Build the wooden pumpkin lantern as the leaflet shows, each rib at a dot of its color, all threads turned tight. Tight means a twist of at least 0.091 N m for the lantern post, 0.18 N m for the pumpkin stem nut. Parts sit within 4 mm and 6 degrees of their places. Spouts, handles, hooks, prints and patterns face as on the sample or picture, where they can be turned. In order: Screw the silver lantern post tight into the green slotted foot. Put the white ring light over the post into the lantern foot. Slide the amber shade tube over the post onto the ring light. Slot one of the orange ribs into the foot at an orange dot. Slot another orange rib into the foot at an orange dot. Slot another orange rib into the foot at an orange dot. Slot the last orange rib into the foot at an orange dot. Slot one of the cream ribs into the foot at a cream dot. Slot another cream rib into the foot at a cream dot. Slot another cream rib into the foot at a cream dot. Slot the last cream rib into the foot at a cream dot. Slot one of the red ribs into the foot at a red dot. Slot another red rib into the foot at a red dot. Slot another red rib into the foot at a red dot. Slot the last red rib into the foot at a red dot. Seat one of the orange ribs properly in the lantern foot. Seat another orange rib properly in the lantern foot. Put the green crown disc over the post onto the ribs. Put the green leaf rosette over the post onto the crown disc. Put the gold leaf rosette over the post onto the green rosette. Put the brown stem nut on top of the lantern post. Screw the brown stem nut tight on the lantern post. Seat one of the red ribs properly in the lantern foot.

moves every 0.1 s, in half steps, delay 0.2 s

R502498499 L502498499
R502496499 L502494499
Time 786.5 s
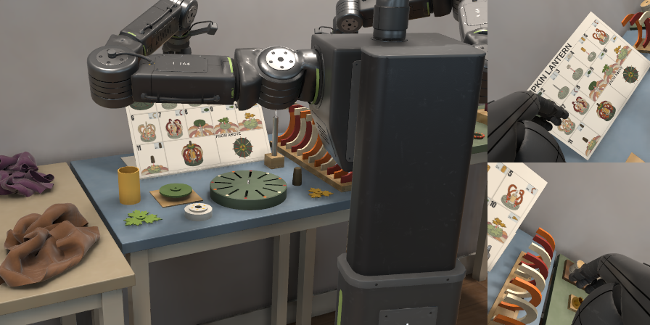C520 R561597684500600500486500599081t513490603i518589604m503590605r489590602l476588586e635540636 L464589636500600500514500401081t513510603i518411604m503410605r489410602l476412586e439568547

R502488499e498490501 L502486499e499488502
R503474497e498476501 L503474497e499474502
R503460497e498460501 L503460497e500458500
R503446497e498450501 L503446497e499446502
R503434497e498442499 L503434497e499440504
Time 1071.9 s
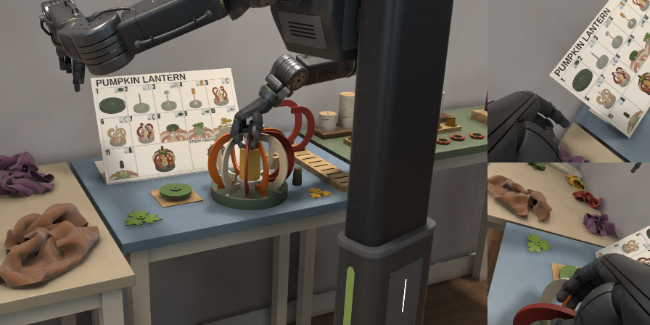C520 R503627624498598481401500514016t513525604i520554606m505554606r492533555l482533550e589577673 L402591629500600500509500400045t513500604i513421605m506463562r492466555l482468550e437551540

R577458581502530501500t500499500i500501500e592452529
R594466598502538499500e614442525
R602470609502540501500e624428519
R603472611502542499500
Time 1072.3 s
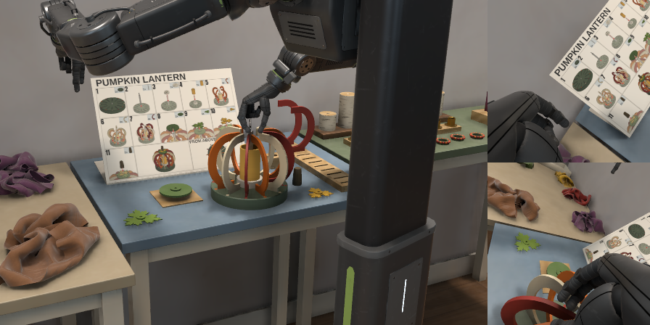C520 R508619630497598482402501520018t512524604i520555606m505555606r492534556l482533550e597572677 L402591629500600500509500400045t513500604i513421605m506463562r492466555l482468550e437551540

R599474618502542499500
R592480622502544499500
R581488630502544499500
R569494637502544499500
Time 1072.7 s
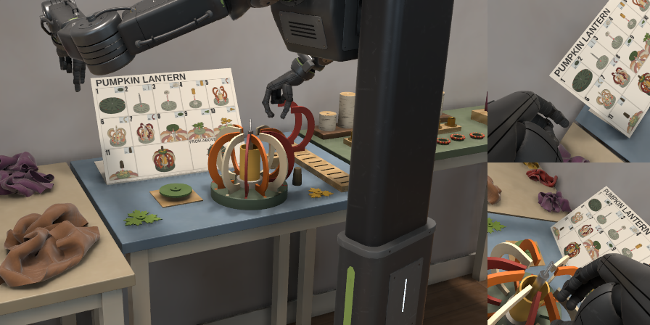C520 R524614649493598484410500543019t512523604i520555606m505555606r492534556l482533550e616560680 L403591629500600500509500400045t513500604i513421605m506463562r492466555l482468550e437551540

R554502643502542499500
R545508646502542499500
R538512648502542499500
R536514650502542499500
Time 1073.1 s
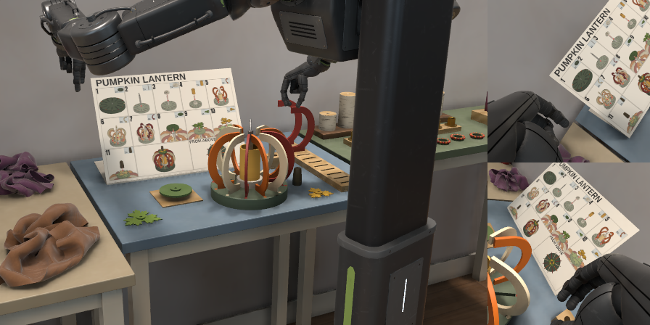C520 R535613670490599487422501563019t512523604i520555606m505555606r492534556l482533550e629548679 L403591629500600500509500400045t513500604i513421605m506463562r492466555l482468550e437551540

R533514651502542499500
R532516649502542499500
R530514640502540499500e484498512
R527516622502536499500
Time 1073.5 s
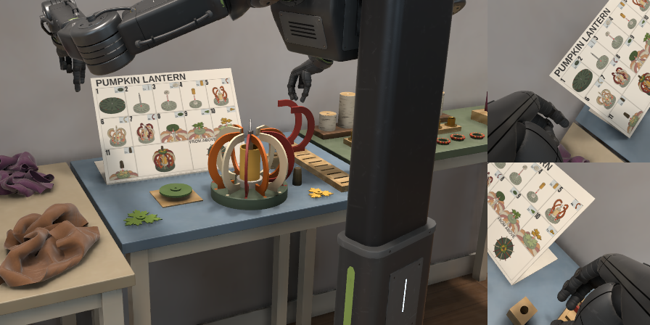C520 R541615693488599490438501578019t512523604i520555606m505555606r492534556l482533550e631543679 L402591629500600500509500400045t513500604i513421605m506463562r492466555l482468550e437551540

R520524589502526499500
R511532555502516499500
R507528525
hold
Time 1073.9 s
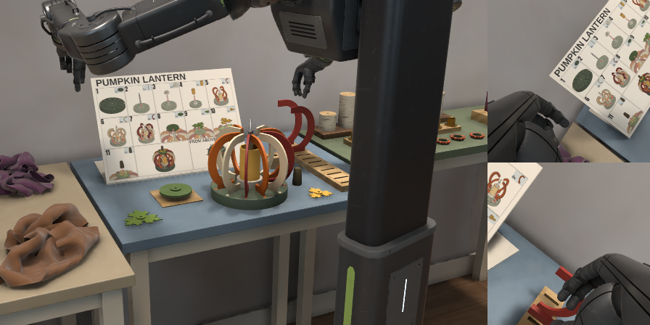C520 R545618714487599492454501589019t512523604i520555606m505555606r492534556l482533550e629543681 L403591629500600500509500400045t513500604i513421605m506463562r492466555l482468550e437551540

hold
hold
hold
hold
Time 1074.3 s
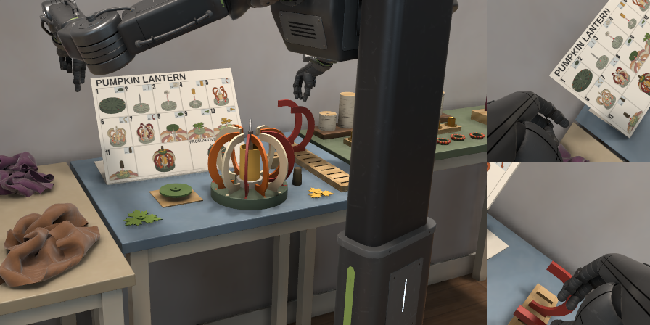C520 R546621717487599493457501590019t512523604i520555606m505555606r492534556l482533550e628545681 L403591629500600500509500400045t513500604i513421605m506463562r492466555l482468550e437551539

hold
R501498498
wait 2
R503502490506500502500
R507504483511500505500
R511506476515500506500
R512506474515500506500
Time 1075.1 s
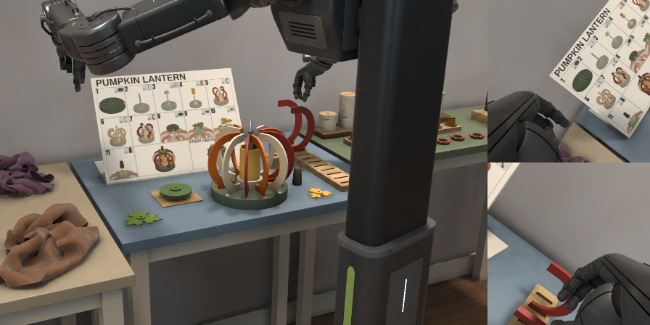C520 R545621717487599494457500590019t512523604i520555606m505555606r492534556l482533550e628545681 L403591629500600500509500400045t513500604i513421605m506463562r492466555l482468550e437551539

R508506479511500505500
hold
R502504494
R501504498
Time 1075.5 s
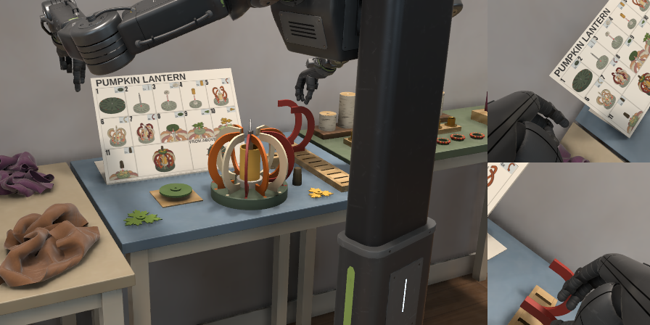C520 R547622714484599502458492590019t512523604i520555606m505555606r492534556l482533550e630546679 L403591629500600500509500400045t513500604i513421605m506463562r492466555l482468550e437551539

R501504498
R501506498
R500516500
R502528501
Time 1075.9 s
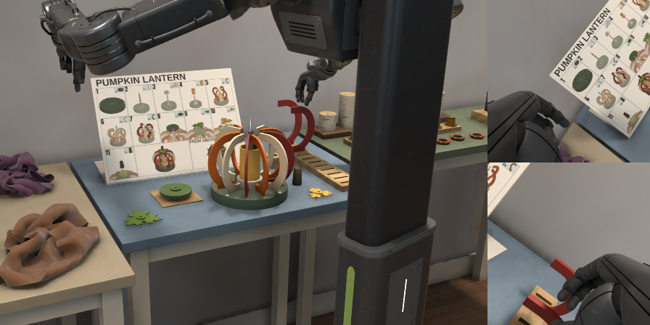C520 R547623714484599503458491590019t512523604i520555606m505555606r492534556l482533550e630547679 L402591629500600500509500400045t513500604i513421605m506463562r492466555l482468550e437551540

R501532502
R502528501
hold
R501508498
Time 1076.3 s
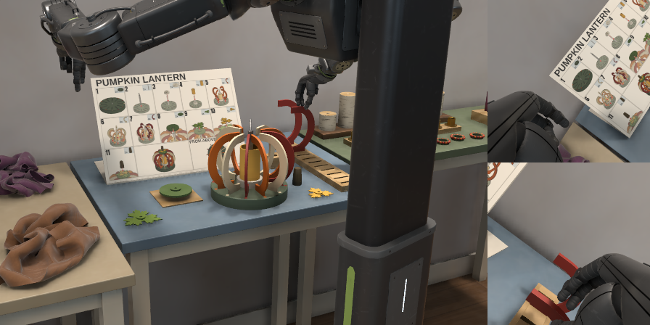C520 R547626714484599503458491590019t512523604i520555606m505555606r492534556l482533550e629549679 L403591629500600500509500400045t513500604i513421605m506463562r492466555l482468550e437551540

hold
Rt500503500i500496500m500496500
Rt500505500i500494500m500494500
Rt500505500i500494500
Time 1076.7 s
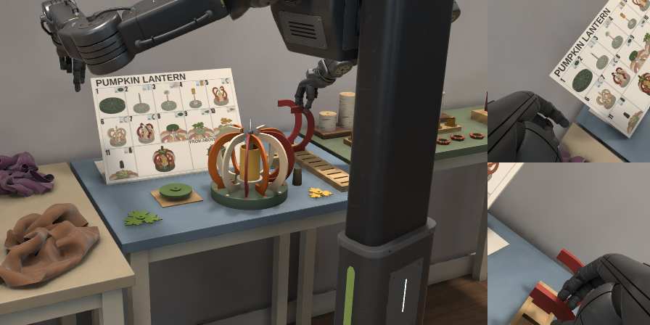C520 R547629714484599503458491590019t512523604i520555606m505555606r492534556l482533550e628550679 L403591629500600500509500400045t513500604i513421605m506463562r492466555l482468550e437551540

Rt500505500i500494500m500494500
Rt500505500i500494500m500494500
Rt500505500i500494500m500494500
Rt500505500m500499499
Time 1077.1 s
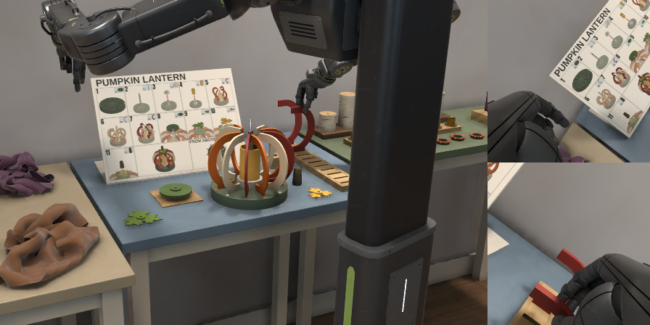C520 R547629714484599503458491590008t513528605i520549606m505549606r492534556l482533550e628550679 L403591629500600500509500400045t513500604i513421605m506463562r492466555l482468550e437551540

Rt500504499i499497499m500497498
Rt501508497i499495498m500494497r500500498l500500499
Rt501512495i498492496m499492496l500500498
R502496499r500500497l501500498
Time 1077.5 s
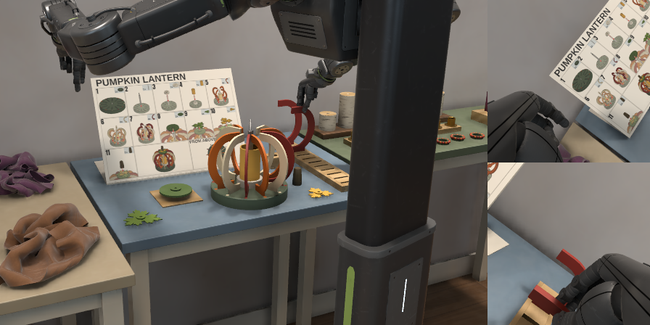C520 R546629714484599503458491590003t513531605i520546607m505547606r492534556l482533550e628550679 L403591629500600500509500400045t513500604i513421605m506463562r492466555l482468550e437551540

R503484497i498493497l501500498
R503470497r500500498l501500498
R504460495r500500498l500500498
R504460493
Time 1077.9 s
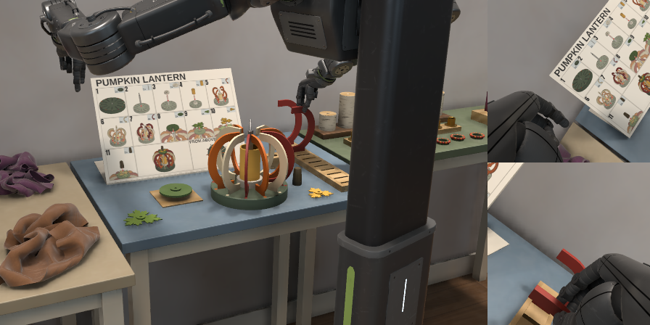C520 R547629714484599502458491590002t512532604i520546606m504546606r492533553l483533548e628550679 L402591629500600500509500400045t513500604i513421605m506463562r492466555l482468550e437551539

R502472494t501508497r500500498l500500498
R501484496t501506498r500500498
Rr500500498l500500498
Rr500501498l500501498
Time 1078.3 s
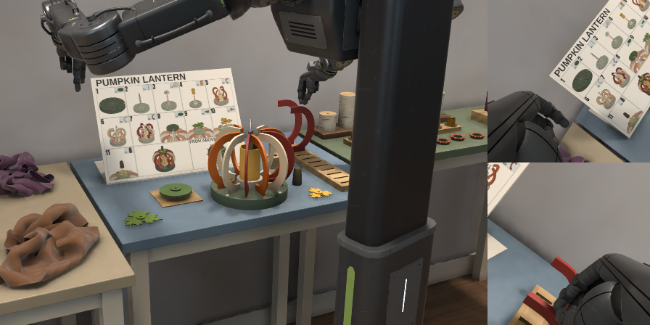C520 R547623713484599503458490590000t513537603i519543605m504542604r492533551l482533546e630547679 L403591629500600500509500400045t513500604i513421605m506463562r492466555l482468550e437551539

hold
hold
R502494499
R502490499t501502499i500499499m501501500r499500501l500500501
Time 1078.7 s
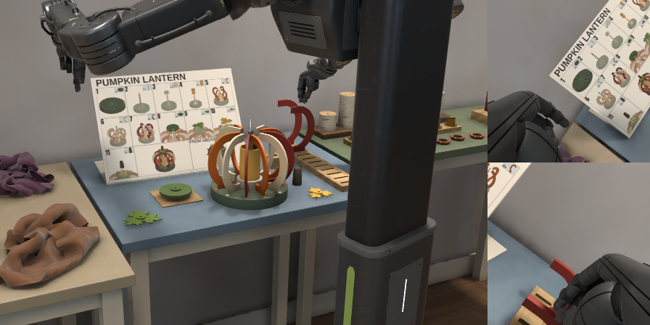C520 R547622714484599503458491590000t513537603i519543605m504542604r492534548l482534543e630546679 L403591629500600500509500400045t513500604i513421605m506463562r492466555l482468550e437551540

R500490500t500493501i501507500m501508501r500500503l500499503
Rt500488502i501511501m501513502r500500507l500499505
Rt500488502i501511501m500511501l500499505
Rt500492501i500507501
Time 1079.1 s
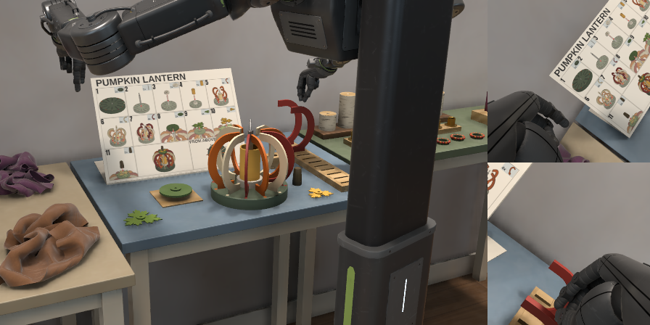C520 R547621714484599503458491590000t513534603i520546604m505546604r492534550l482533545e631546679 L403591629500600500509500400045t513500604i513421605m506463562r492466555l482468550e437551540

hold
Rl500500501
hold
hold
R502512499
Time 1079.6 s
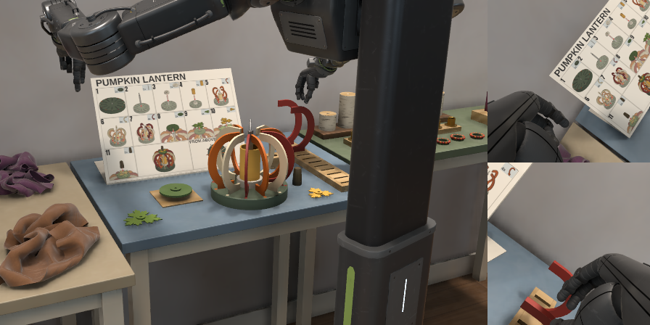C520 R547621714484599503458491590019t513524605i520555606m505555605r492534555l482533550e631546679 L403591629500600500509500400045t513500604i513421605m506463562r492466555l482468550e437551540

R504524499
R502534501
R502536501
R500532500
R500524500
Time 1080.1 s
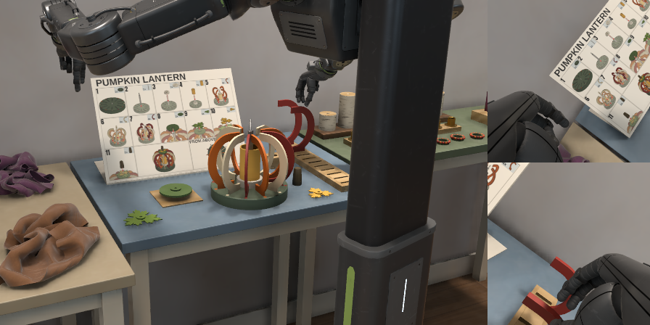C520 R547624714484599502458491590019t513524605i520555606m505555605r492534555l482533550e630547679 L403591629500600500509500400045t513500604i513421605m506463562r492466555l482468550e437551540

R500516500
hold
R502502499
Rt500503500i500496500m500498500
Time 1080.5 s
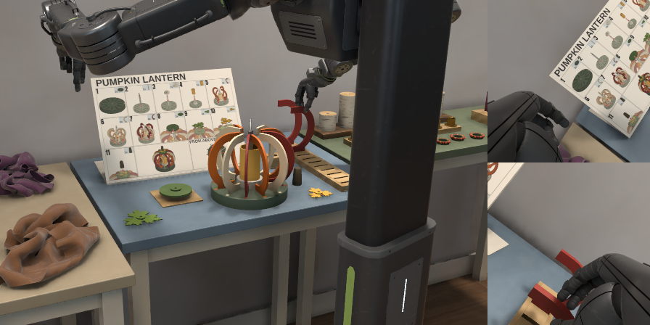C520 R547628714484599502458491590019t513524605i520555606m505555605r492534555l482533550e629550678 L403591629500600500509500400045t513500604i513421605m506463562r492466555l482468550e437551540

Rt500506500i500494500m500495500
Ri500493500
Rt500505500i500493500m500495500
Rt500505500i500493500m500495500
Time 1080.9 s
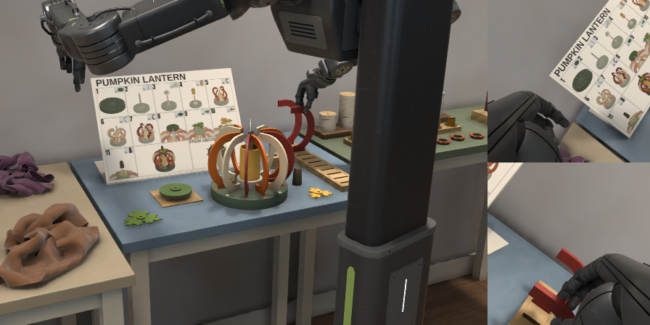C520 R547629714484599503458491590014t513526605i520552606m505553605r492534555l482533550e629550678 L403591629500600500509500400045t513500604i513421605m506463562r492466555l482468550e437551540

Rt500505500i500495499m500495500
Rt500505500i499499499m500495500
Rt500504498i499494498m500499499
Rt500508497i498492498m500498498r500500499l501500499
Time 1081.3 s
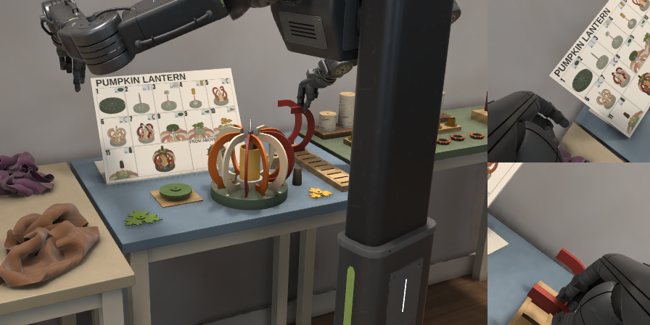C520 R547629714484599503458491590004t513531605i521547607m505547606r492534555l482533550e629550678 L403591629500600500509500400045t513500604i513421605m506463562r492466555l482468550e437551540

Rt501512495i498490497m500495497r500500497l501500498
R501496498t501513495i497490496m500494497
R501486496l501500498
R504472495m499495498r500500498l501500498
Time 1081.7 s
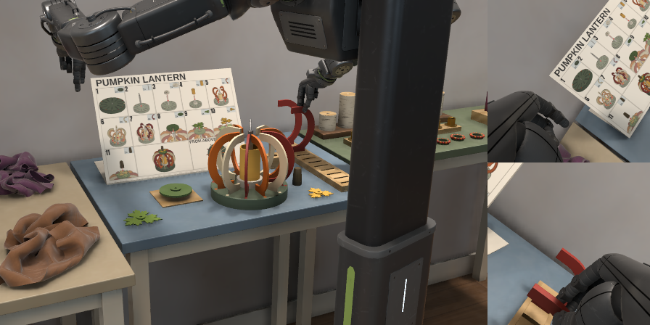C520 R547629714484599503458491590002t513532605i521546607m505547605r492534554l482533549e629550678 L403591629500600500509500400045t513500604i513421605m506463562r492466555l482468550e437551540

R504460495i498491497r500500498
R504458493
R502470494t501510496r500500498l500500498
R501484496t501506498m500499499r499500498
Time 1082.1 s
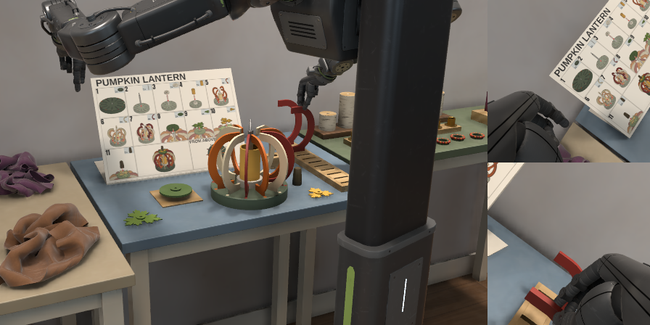C520 R547626714484599503458491590000t513533604i521545606m505544604r492534551l483533547e630549678 L403591629500600500509500400045t513500604i513421605m506463562r492466555l482468550e437551539

Rt501507498i498494498m500498499r499500498
Rr500501498l500501499
Rt501507497l500501499
Rt501508497m500497499
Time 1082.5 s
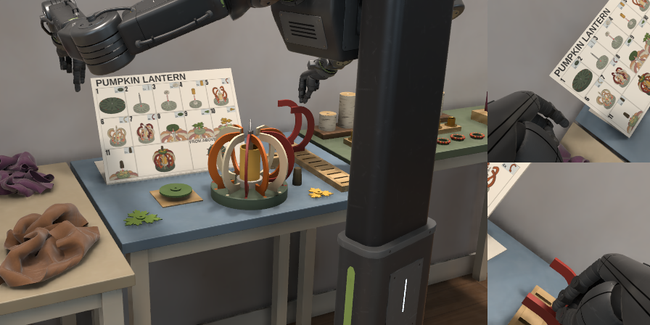C520 R547623713484599503458491590000t513537603i520542605m505543604r492534549l483533545e631547679 L403591629500600500509500400045t513500604i513421605m506463562r492466555l482468550e437551540

hold
R502494499t501503499i499499499m500501500r499500501l500500501
R502490499t501493501i500507500m501507501
Rt500487501i501513501m501511501r500499505l500499504
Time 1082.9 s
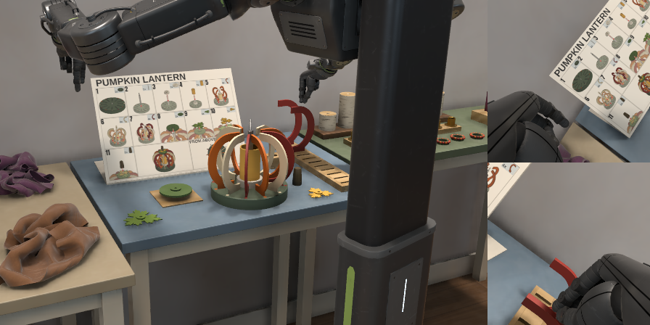C520 R547623713484599503458491590000t512538603i520541605m505543604r492535548l482534544e631547679 L403591629500600500509500400045t513500604i513421605m506463562r492466555l482468550e437551540

Rt500487501i501513501m501510501
Rt500491501i500508500
Rr500500502
Rr500500502l500500501
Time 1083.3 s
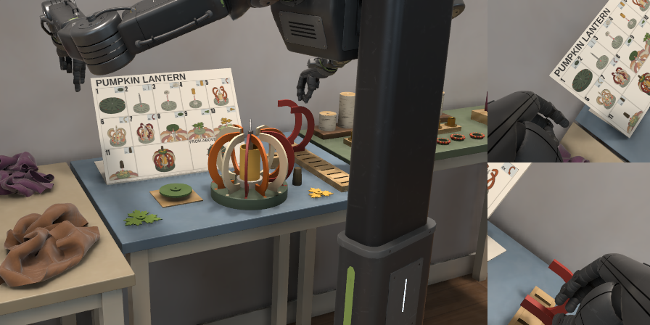C520 R547621713484599503458491590012t512528604i521552606m505553605r492534552l482533547e631546679 L403591629500600500509500400045t513500604i513421605m506463562r492466555l482468550e437551540

Rl500500501
Rr500500502l500500501
R501498498l500500501
R500500500l500500501
R500510500
R498524501e488510505
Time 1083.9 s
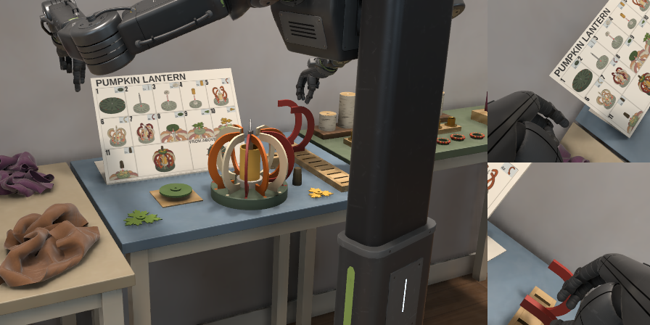C520 R547621714484599503458491590019t513523605i520555605m506555605r492534556l482533549e631546679 L403591629500600500509500400045t513500604i513421605m506463562r492466555l482468550e437551540

R498534499
R498536499
R500530500
R502524501
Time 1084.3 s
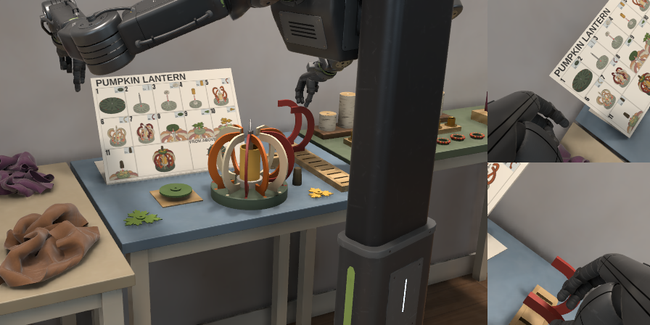C520 R547625714483599503458491590019t513523605i520555605m506555605r492534556l482533550e630547679 L403591629500600500509500400045t513500604i513421605m506463562r492466555l482468550e437551540

R502514501
hold
hold
Rt500503500i500497500m500497500
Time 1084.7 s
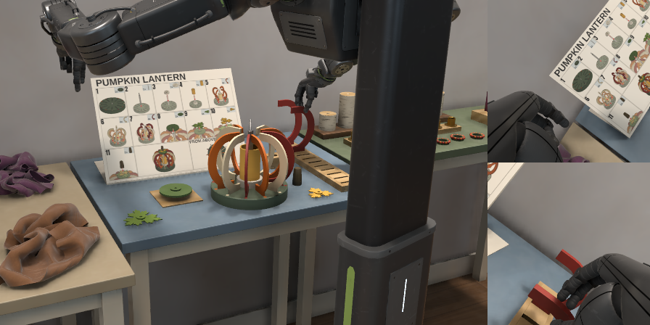C520 R547629714484599502458491590019t513523605i520555605m506555605r492534556l482533550e628550679 L403591629500600500509500400045t513500604i513421605m506463562r492466555l482468550e437551540

Rt500506500i500495500m500495500
Ri500494500
Rt500505500i500494500m500495500
Rt500505500i500494500m500495500
Rt500505500i500494500m500495500
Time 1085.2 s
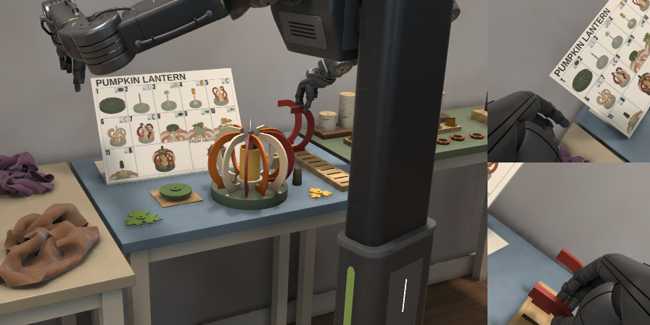C520 R547629714484599503458491590010t513528605i520551606m506551605r492534556l482533550e628550679 L403591629500600500509500400045t513500604i513421605m506463562r492466555l482468550e437551540

Rt500505500m500495500
Rt500503499i499497499m500499499
Rt500508497i498495498m499497498r500500499
Rt501512495i498494497m499496497r500500497l501500498
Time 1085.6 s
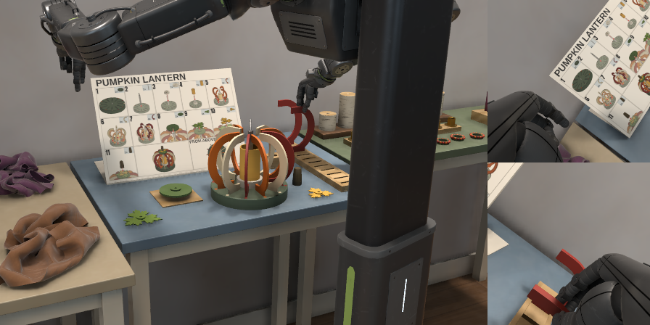C520 R547629714484599503458491590004t513531605i521546606m506547606r492534556l482533550e628550679 L403591629500600500509500400045t513500604i513421605m506463562r492466555l482468550e437551540

R501498498t501514495i498492497m499494497
R501486496
R504472495r500500498l501500498
R504462495r500500498
R504462495
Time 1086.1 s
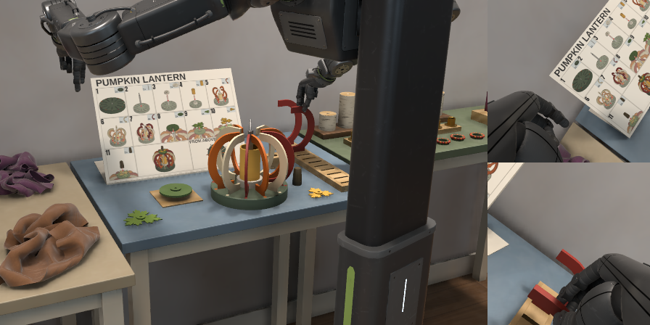C520 R546628714484599503458491590002t512532605i520546606m505546605r492534553l482533548e628550679 L403591629500600500509500400045t513500604i513421605m506463562r492466555l482468550e437551540

R502472494r500500498l500500498
hold
R501492498
Rr500500498l500501498
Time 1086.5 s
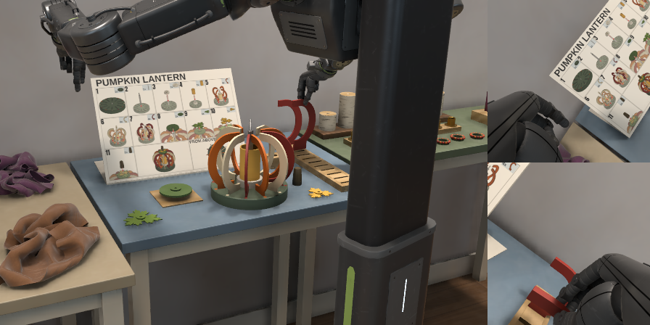C520 R547623714484599503458491590001t512532605i520545606m505546605r492533551l483533546e630547679 L403591629500600500509500400045t513500604i513421605m506463562r492466555l482468550e437551539

hold
hold
R499480496500498500500r499501499l500501499
R495464490500494500500
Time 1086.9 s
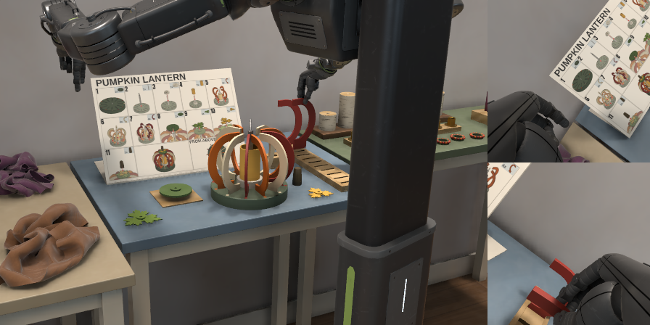C520 R547622714484599503458491590001t512532605i520545606m505546605r492533549l482534544e630546679 L403591629500600500509500400045t513500604i513421605m506463562r492466555l482468550e437551540

R481462474498486499500
R467472455496476499500
R450484436494464498500m500495498r500501499l500501500
R439488424494456500500
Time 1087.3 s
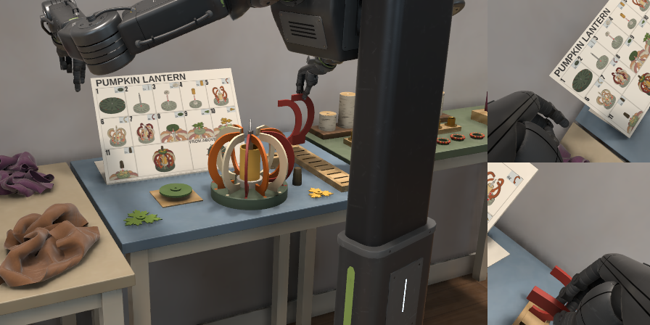C520 R545618712484599501454491588001t512532605i520545606m505546605r491534548l482534543e631544679 L403591629500600500509500400045t513500604i513421605m506463562r492466555l482468550e437551540

R433492416494452500500
R430492411494450500500
R430492411492450498500
R430492411492450498500e452518522
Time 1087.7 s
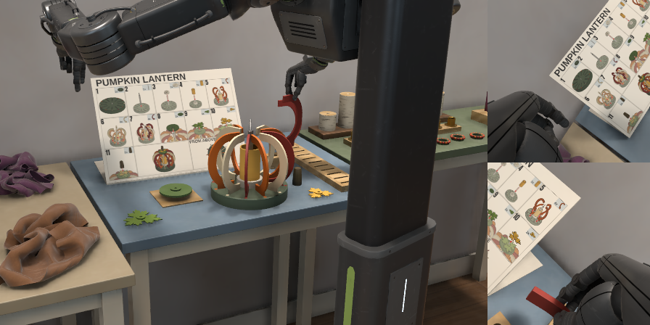C520 R536617700485599495435494576002t512532605i520545606m506547605r491535547l482535543e629546680 L403591629500600500509500400045t513500604i513421605m506463562r492466555l482468550e437551540

R430492411492450498500e446518522
R428494410492450500500e441518523
R428494410492450500500
R430492411494450500500
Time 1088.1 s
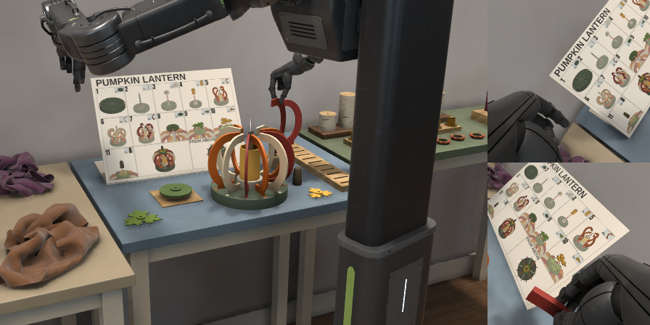C520 R525616686489599487417498556002t512532605i520545606m506547605r491535547l482535543e622549683 L403591629500600500509500400045t513500604i513421605m506463562r492466555l482468550e437551540

R431492413494450500500
R435494417494452500500
R443500429494460498500
R458508444494470498500t503513495m499494497r500501500
